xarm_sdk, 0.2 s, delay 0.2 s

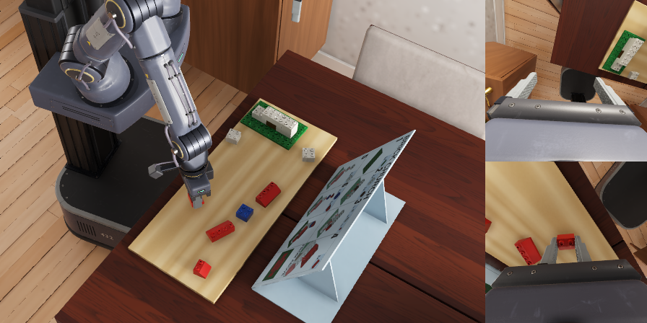R 404 -353 52, 0 1 -100, -68 73 1, 31. L 478 203 247, 0 0 -100, 0 -100 0, 110. Base. Camera 797 -1137 1391, -20 56 -81, 93 36 3
right.set_servo_cartesian([403.8, -353.2, 52.3, 179.7, 0.1, -136.9])
right.set_gripper_position(238)
left.set_servo_cartesian([477.8, 203.1, 246.6, -180.0, 0.1, 0.0])
left.set_gripper_position(850)
base.move(0.0, 0.0, 0.0)

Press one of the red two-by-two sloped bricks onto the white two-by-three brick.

right.set_servo_cartesian([415.8, -272.4, 88.0, 179.9, 0.2, -107.9])
right.set_gripper_position(0)
left.set_servo_cartesian([477.3, 203.4, 246.7, -180.0, 0.1, 0.0])
base.move(-0.1, 0.0, 0.0)
